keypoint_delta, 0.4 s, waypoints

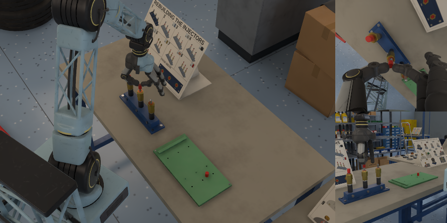R -112 1264 1287, -3 100 0, 99 3 -11, 6, tips 0 -17 158, 30 96 176, 0 13 160, -30 95 176. Camera 1434, 0 74 67, 100 0 0

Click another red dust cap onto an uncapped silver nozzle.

R500511499506500500494499502t500506496i500500500m500491495r500500500
